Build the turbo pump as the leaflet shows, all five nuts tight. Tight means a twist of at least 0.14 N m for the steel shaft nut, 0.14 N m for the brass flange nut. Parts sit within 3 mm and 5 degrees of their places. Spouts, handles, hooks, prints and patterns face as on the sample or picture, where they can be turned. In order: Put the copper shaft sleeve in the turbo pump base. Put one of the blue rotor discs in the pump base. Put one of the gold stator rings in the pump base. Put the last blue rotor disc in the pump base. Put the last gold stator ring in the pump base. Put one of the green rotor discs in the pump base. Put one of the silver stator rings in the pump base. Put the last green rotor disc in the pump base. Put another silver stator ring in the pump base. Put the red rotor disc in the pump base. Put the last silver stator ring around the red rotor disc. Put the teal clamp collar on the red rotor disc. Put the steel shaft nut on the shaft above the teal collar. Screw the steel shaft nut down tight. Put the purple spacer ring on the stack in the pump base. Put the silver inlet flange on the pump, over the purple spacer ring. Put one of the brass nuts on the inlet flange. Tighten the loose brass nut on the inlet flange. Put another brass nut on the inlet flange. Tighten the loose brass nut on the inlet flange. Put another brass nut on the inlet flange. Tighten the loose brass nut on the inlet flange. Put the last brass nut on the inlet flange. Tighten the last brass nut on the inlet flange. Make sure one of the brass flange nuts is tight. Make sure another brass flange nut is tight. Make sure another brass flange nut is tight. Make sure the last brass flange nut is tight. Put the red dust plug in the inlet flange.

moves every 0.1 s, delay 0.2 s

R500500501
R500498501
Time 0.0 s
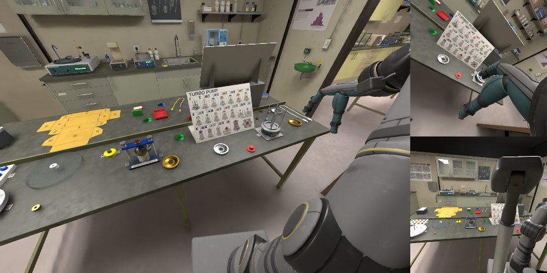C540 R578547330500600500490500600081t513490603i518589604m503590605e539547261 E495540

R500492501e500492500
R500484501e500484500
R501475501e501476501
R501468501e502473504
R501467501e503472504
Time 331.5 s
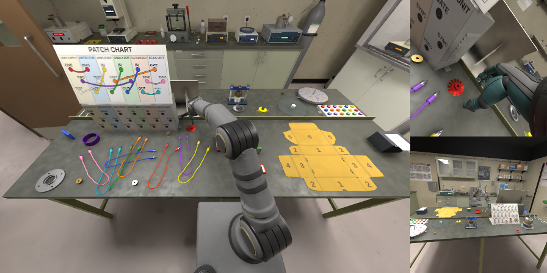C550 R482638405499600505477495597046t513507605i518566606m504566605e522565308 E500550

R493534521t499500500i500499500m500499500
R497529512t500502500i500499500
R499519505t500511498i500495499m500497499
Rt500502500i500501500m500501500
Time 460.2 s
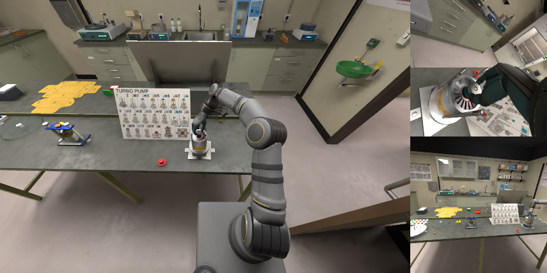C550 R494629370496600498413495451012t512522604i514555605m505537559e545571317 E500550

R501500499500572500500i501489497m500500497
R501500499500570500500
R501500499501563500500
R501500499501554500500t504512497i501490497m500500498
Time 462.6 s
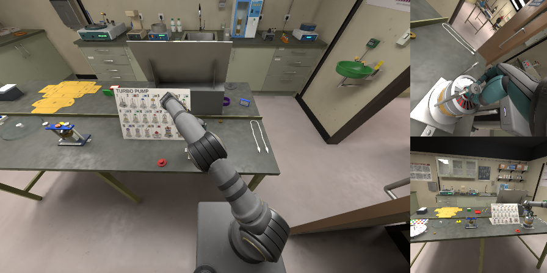C550 R494629370505600499598495481013t513522605i513557605m505537554e504575304 E500550

hold
Ri500496499m500500501
Rt500501500i500498500
Rt500499500i500501500m500500499
Rm500500499
Rt500498500i500502500
Rt500498500i500502500
Rt500496500i500504500
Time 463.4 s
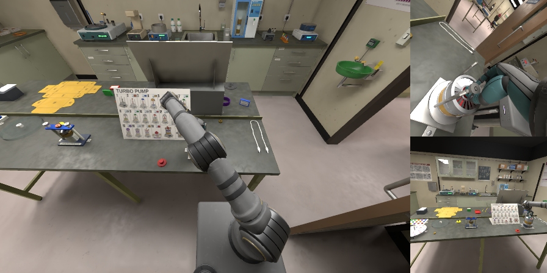C550 R494629370505600498598494480014t513521605i513559605m506537556e504576305 E500550

Rt500496500m500500503
Rm500500505
Rm500500505
Rm500500504
hold
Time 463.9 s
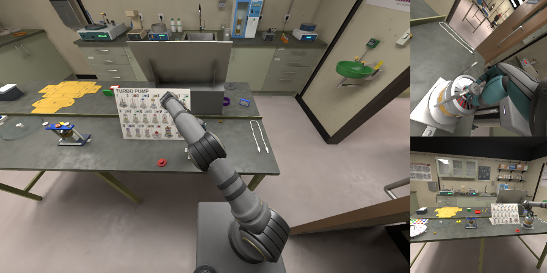C550 R494629370505600498598494480020t513517604i513562605m505536558e504576305 E500550

R501499500500499500500
R501499500500496500500
R501499500500493500500
R501499500500484501500
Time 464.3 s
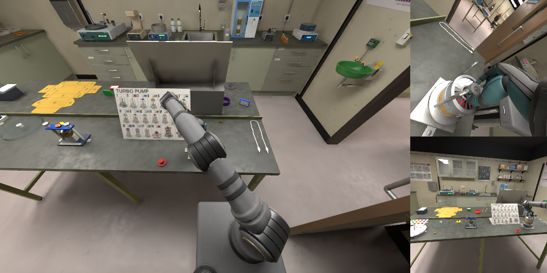C550 R494629370505600498598494480021t513516604i513563605m505536562e504576305 E500550

R501500500500473501500
R502499500500458501500
R502499499500445500500
R501499499500437500500
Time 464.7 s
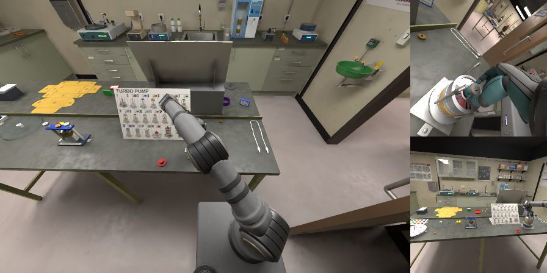C550 R494629370505600499600495501021t513516604i513563605m505536562e504572301 E500550

R500499499500434500500
R500500499500433500500
R500500499500433500500
R501501499500434501500
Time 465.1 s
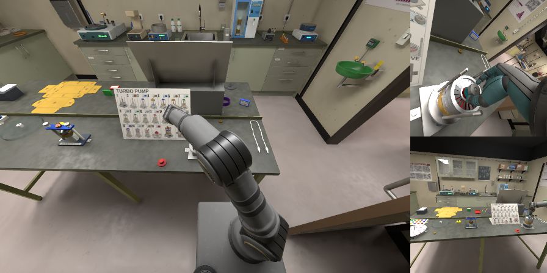C550 R494629370504600503576495565021t513516604i513563605m505536562e512557289 E500550

R501501498500435501500
R501500499500441501500
R501499500500450501500
R502499502501459501500
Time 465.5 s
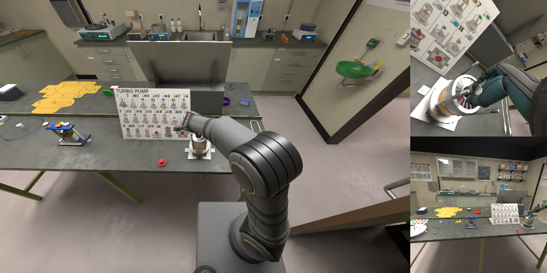C550 R494629369501600504511496599021t513516604i513563605m505536562e526548281 E500550

R502499502501463501500e523499509
R502499502501464500500
R502499502500463500500
R501499501500462500500
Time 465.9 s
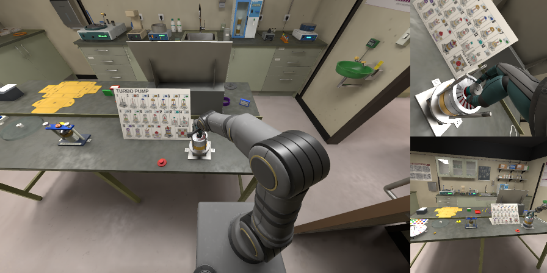C550 R494629369499600504463495593021t513516604i513563605m505536562e534547280 E500550

R500498502500462501500
R500498501500460502500
R501498502500462502500
R501499501500473501500
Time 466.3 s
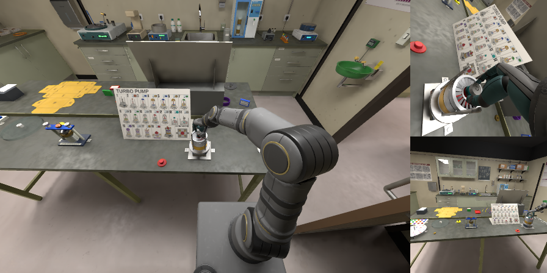C550 R494629369498600504428496570021t513516604i513563605m505536562e541548286 E500550

hold
R501500500500495500500
R501500500
hold
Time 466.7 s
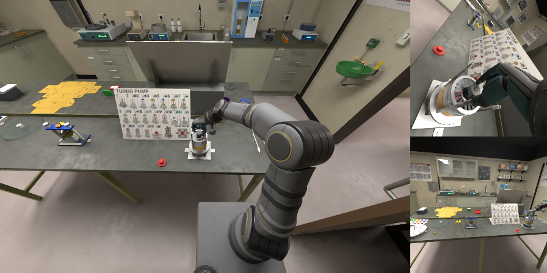C550 R494629369496600503411495546021t513516604i513563605m505536562e546551292 E500550

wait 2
Rt500501500i500498500
Rt500505500i500494500
hold
Rt500505500i500494500
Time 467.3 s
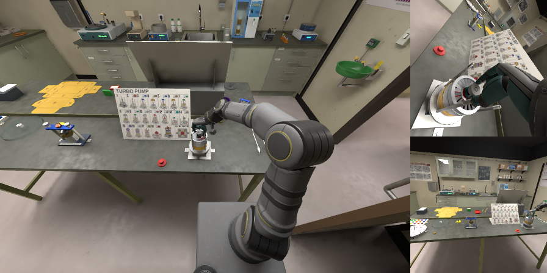C550 R494629370496600503411495545020t513517604i513562606m506536562e546551293 E500550

Rt499504500i500494500
Rt499501499i500497499
Rt501510497i502489496m500500499
Rt502519494i503480493m500500497
Rt503524492i504477491
Rm500500497
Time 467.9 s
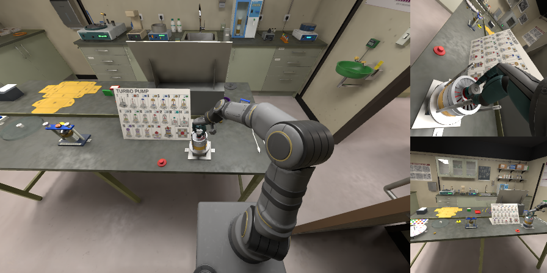C550 R494629370496600503411495545012t513521604i513556605m506536562e546551293 E500550

Ri503477491m500500497
R500499500
Rm500500497
R500499500500506500500
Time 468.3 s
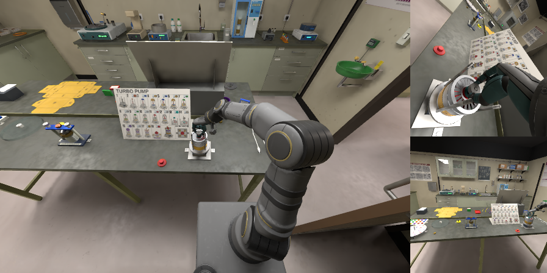C550 R494629370496600503411495546010t513523604i515555605m506536558e546551293 E500550

R500499500500513500500
R500499500500520500500m500500498
R500499500500523500500
R501499500500524500500
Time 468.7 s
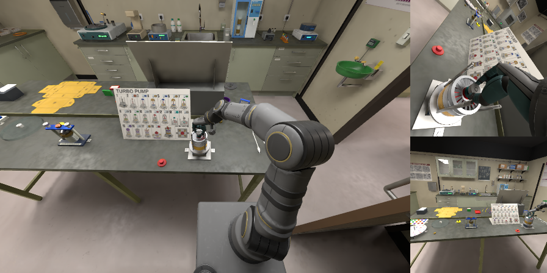C550 R494629370496600503414495550010t513523604i513555605m506536555e545550291 E500550

R501500500500524500500m500501499
R501499500501519500500
hold
hold
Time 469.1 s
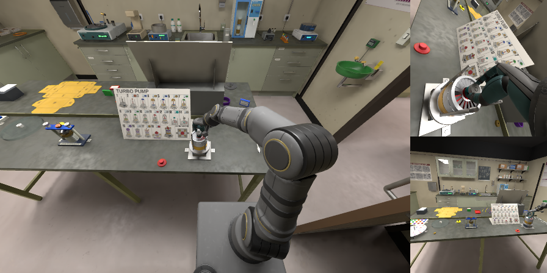C550 R494629370497600503430495571011t513523604i513555605m506537554e542548286 E500550

hold
hold
R501500500500507500500
R501500500499515500500
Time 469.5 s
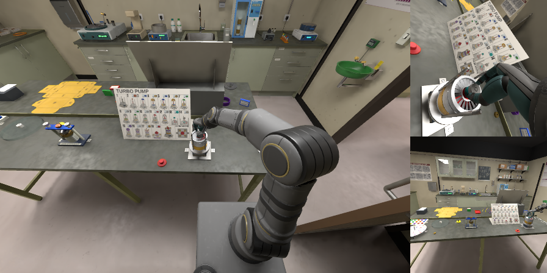C550 R494629370497600505437495578011t513523604i513555605m506537553e540547285 E500550

R500500500500521500500
R500499500500522500500
R500499500500522500500
R500499500500521500500
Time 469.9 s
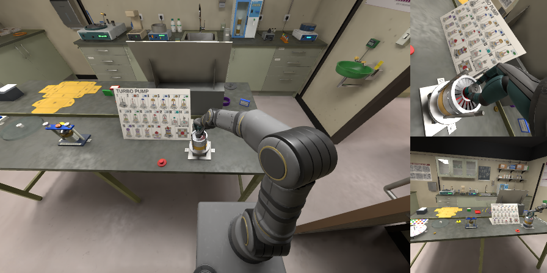C550 R494629370498600504447495585011t513523604i513555605m506537553e538547283 E500550

R501499500500516500500t504523492
hold
hold
hold
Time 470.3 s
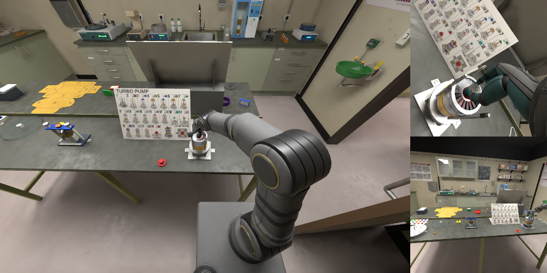C550 R494629370499600505468495595011t513523604i513555605m506537553e534547281 E500550

hold
R500500500500507500500
R500500500500514500500
R500499499500520500500
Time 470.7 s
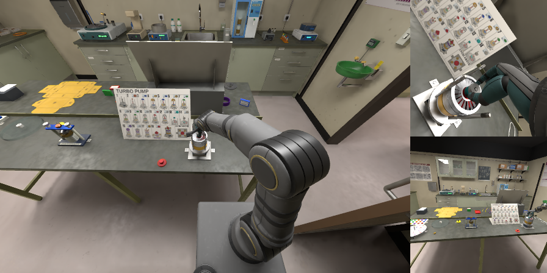C550 R494629370499600505471495596011t514523604i513555605m506537553e534547280 E500550

R500499500500522500500
R500499500500523500500
R500499500501522500500
R501499500501516500500
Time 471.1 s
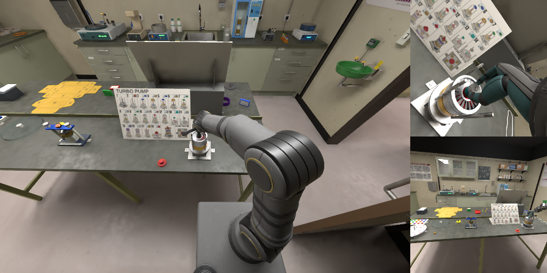C550 R494629370500600505489495599011t514523604i513555605m506537553e532547280 E500550

hold
hold
hold
hold
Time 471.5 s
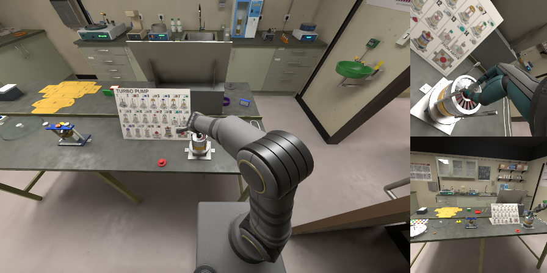C550 R494629370501600505508495599011t514523604i513555605m506537553e529547280 E500550

R500499500500507500500
R500499500500514500500
R500499500500520500500
R500499500500522500500
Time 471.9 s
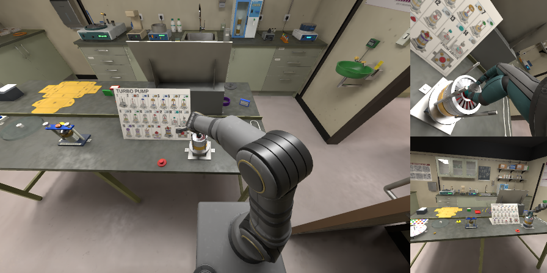C550 R494629370501600505510495599011t514523604i513555605m506537553e529548280 E500550

R500499500500522500500
R500499500500521500500
R500499500500516500500
hold
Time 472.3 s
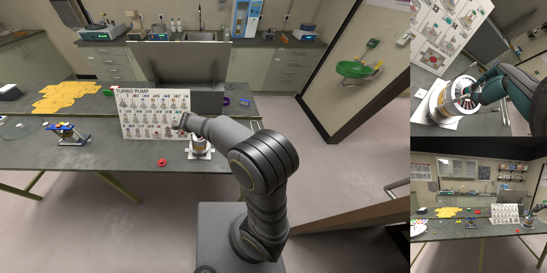C550 R494629370502600505533495594011t514523604i513555605m506537553e525549282 E500550

hold
hold
hold
R501499500500507500500
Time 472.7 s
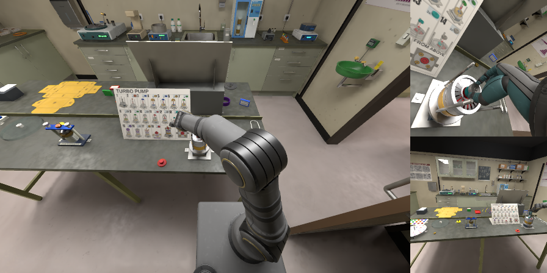C550 R494629370503600504546495589011t514523604i513555605m506537553e522550284 E500550

R500499500500514500500
R500499500500520500500
R500499500500522500500
R500499500500522500500
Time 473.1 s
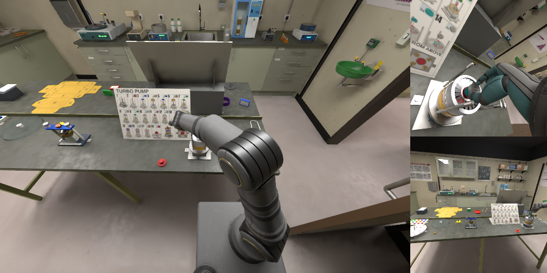C550 R494629370504600504553495584011t514523604i513555605m506537553e521551285 E500550

R500499500500521501500
R500499499500515500500
hold
hold
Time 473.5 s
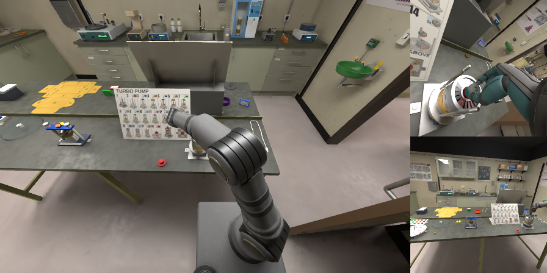C550 R494629370504600503572495569011t514523604i513555605m506537553e517554288 E500550

hold
hold
R500499500500507501500
R500499500500514501500
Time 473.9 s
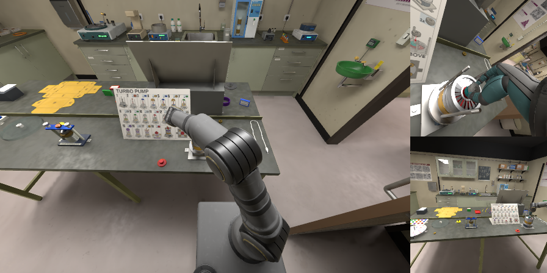C550 R494629370505600503576495565010t514523604i513556605m506537553e515555289 E500550

R500499500500520500500
R500499500500522500500
R500499500500522500500
R500499500500521500500t502521492
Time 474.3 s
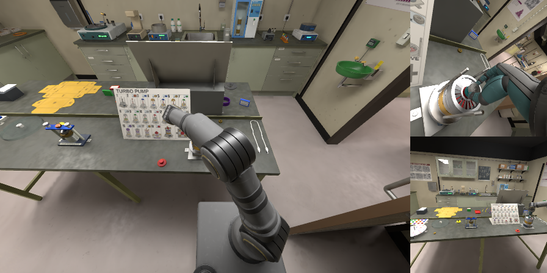C550 R494629370505600502584495553010t514523604i513556605m506537553e513557290 E500550

R500499500500515500500
hold
hold
hold
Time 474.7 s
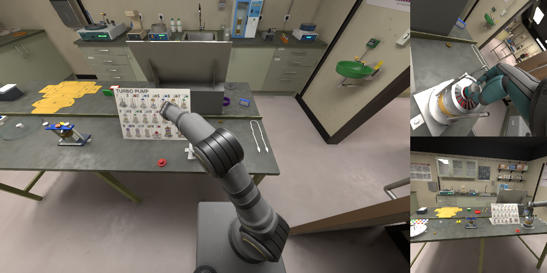C550 R494629370505600501594495534010t514524604i513556605m506537553e510561294 E500550

R501499500500507500500
R501499500500514500500
R501499500500520500500
R500499500500522500500
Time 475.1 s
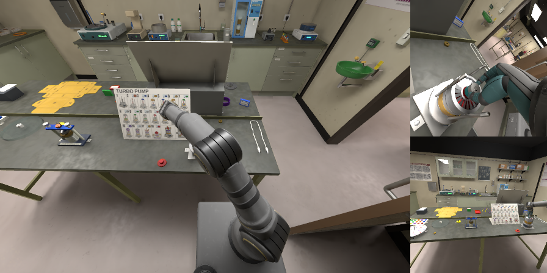C550 R494629370505600501595494529010t514524604i513556605m506537553e509562295 E500550

R500499500500523501500
R500499500500521501500
R501499500500515500500
R500499499500508500500
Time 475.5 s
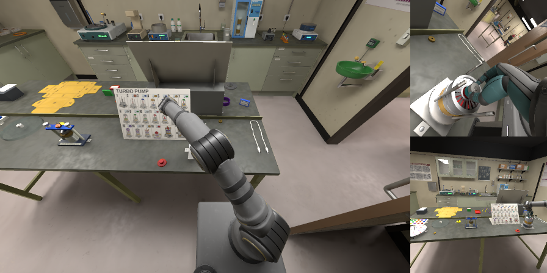C550 R494629370505600500600495505010t515524604i513556605m506537553e506568300 E500550

hold
Rt501521492
hold
hold
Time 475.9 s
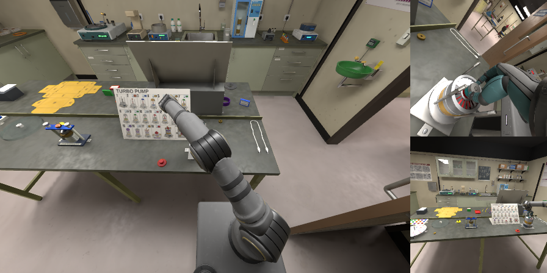C550 R494629370505600499600495495010t515524604i513556605m506537553e506571302 E500550

R501499500500507500500
R501499500500513500500
R501499500500519500500
R501499500500519500500
R501499500500514500500
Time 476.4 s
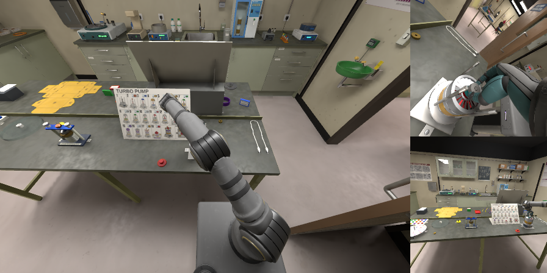C550 R494629370506600499599494486010t515524604i513556605m506537553e505573304 E500550

R501499500500508500500
hold
hold
Rt500521493i504476490
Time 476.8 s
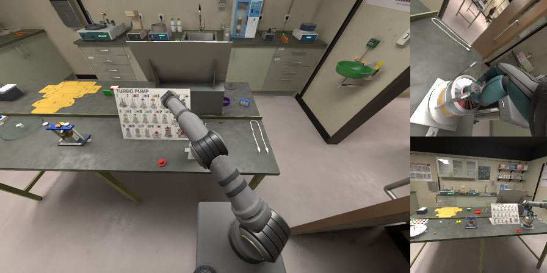C550 R494629370505600498596494471010t514524604i513556605m506537553e505578308 E500550

hold
Rt500511497i503487496
Rt500501500i501500500
Rt500499500i501501500
Rt500499500i500501500
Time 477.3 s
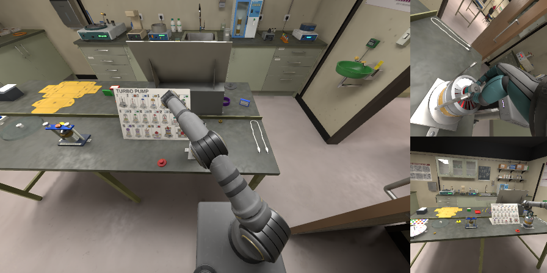C550 R494629370505600498595494471011t514523604i513556605m506537553e505578308 E500550

Rt499498500i500501500
Rt500497500i500502500
Rt499495500i500505500m500499503
Rm500500505
Rt499497500m500500505
Rm500500505
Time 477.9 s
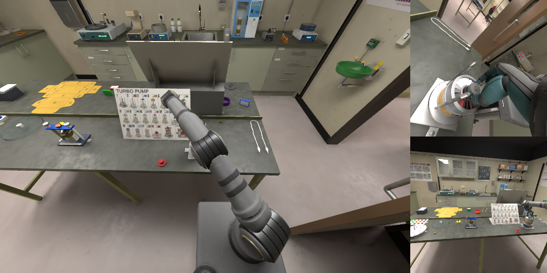C550 R494629370505600498595494471017t514519604i513560606m506537554e505578308 E500550

Rt499499500i500499500m500500504
Ri500499500m500500503
hold
R501499500500499501500m500500501
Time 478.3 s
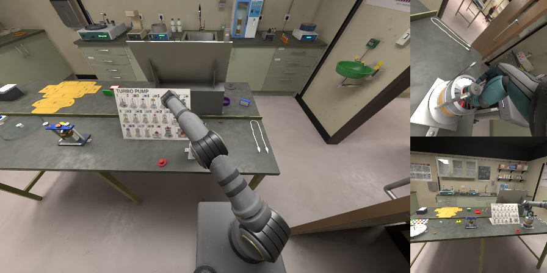C550 R494629370505600498595494471021t513516604i513563606m506537560e505578308 E500550

R501499500500497501500
R501499500500494500500
R501499500500486500500
R501500500500474500500
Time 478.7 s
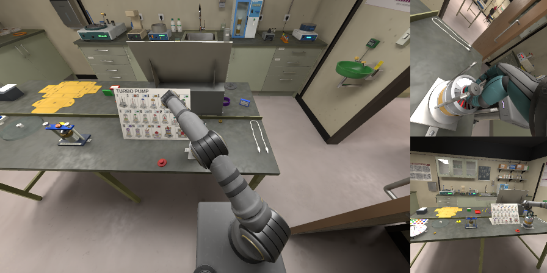C550 R494629370505600498596495472021t513516604i513562606m506537562e505578308 E500550

R500499500500459500500
R501499500500446500500
R501499499500437500500
R501499499500432500500
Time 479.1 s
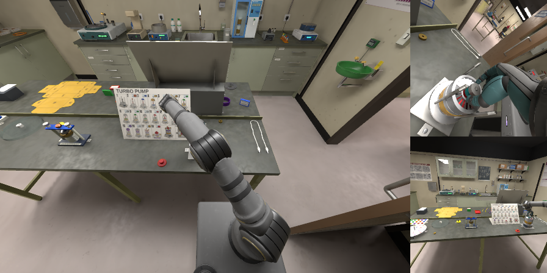C550 R494629370505600500600495503021t513516604i513562606m506537562e506571302 E500550

R501500499500431500500
R500500499500430500500
R500501498500431501500
R501500498499432501500
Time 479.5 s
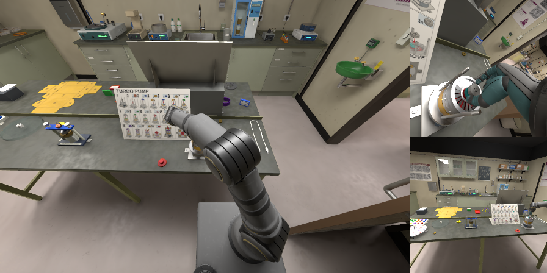C550 R494629370504600503570494572021t513516604i513562606m506537562e515555289 E500550

R502500498499438501500
R501500500500447501500
R501500501501456501500e526497501
R502500502501461501500
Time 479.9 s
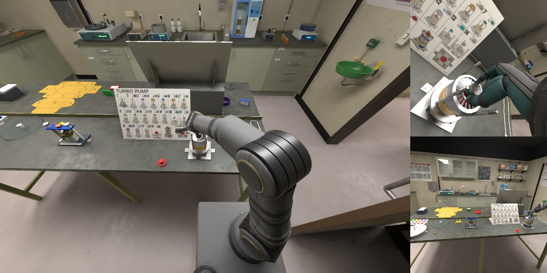C550 R494629369501600504501496600021t513516604i513562606m506537562e529548281 E500550

R503499502501463500500
R502499502500463500500
R501499502500463501500
R500499502500462501500e530508523
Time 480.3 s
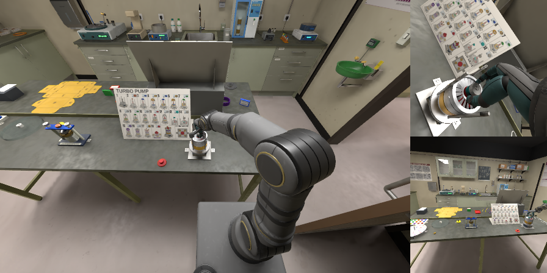C550 R494629369499600505457495590021t513516604i513562606m506537562e537547281 E500550

R500498502500460502500
R501497502500459501500
R501498501500468501500
hold
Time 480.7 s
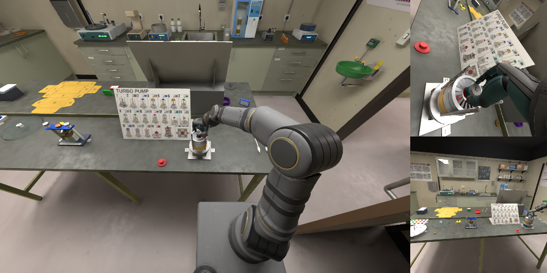C550 R494629370497600503423496564021t513516604i513562606m506537562e545549288 E500550

R501500500
hold
hold
hold
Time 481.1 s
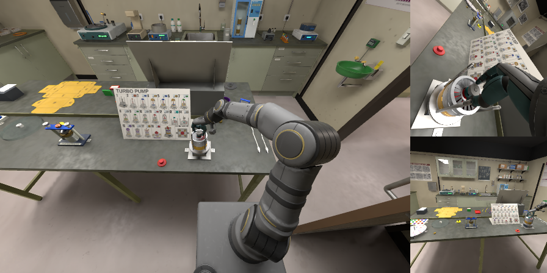C550 R494629370496600503411495546021t513516604i513562606m506537562e551552294 E500550

hold
Rt500505500i500494500
Rt500510500
Rt500505500i500494499
Rt500499500i500496500
Rt500507498i501491498
Rt501517495i502483494m500500497
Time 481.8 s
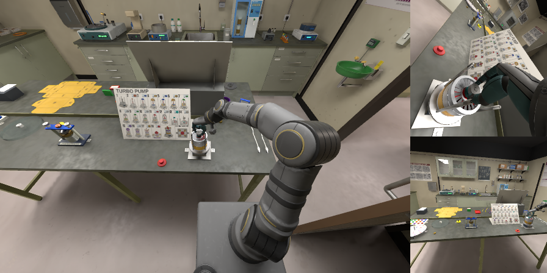C550 R494629370496600503411495546014t513520605i513557606m506537562e551552294 E500550

Rt501518495i502482494
Rt501510498i501491497
Rm500500497
hold
Rm500500497
hold
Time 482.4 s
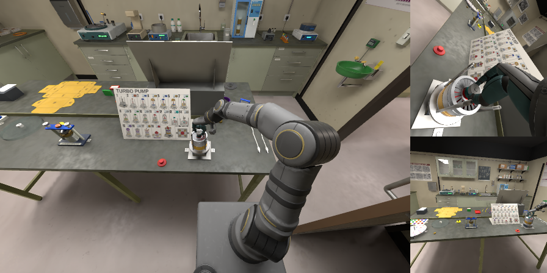C550 R494629370496600503411495546012t513521604i513555605m506537559e551552294 E500550

R501499500500503500500m500500498
R501499500500510500500
R501499500500518500500m500500498
R501499500500523500500
R501500500500525500500
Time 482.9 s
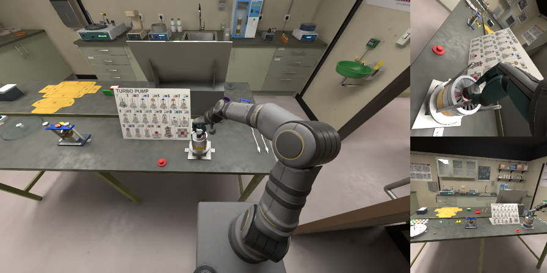C550 R494629369496600503413495548012t513522604i513556605m506537555e550552293 E500550

R501500500500524500500m500501499
R501499500501521500500
hold
hold
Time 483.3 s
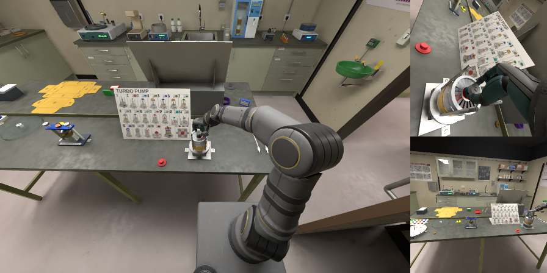C550 R494629370497600503429496570012t513522604i513556605m506537554e545549288 E500550

hold
hold
hold
hold
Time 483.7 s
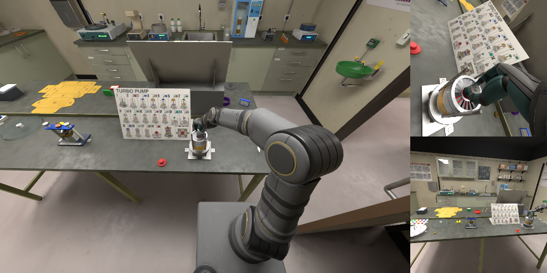C550 R494629370498600505437495577012t513522604i513556605m506538553e543548285 E500550

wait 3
R502499500500508500500
R502500500500515500500
R501500500500520500500
R501499500500522501500t501511497i502487496
R501499500500522501500t501513496i502484495
R501499500500521500500t501511497i502486496
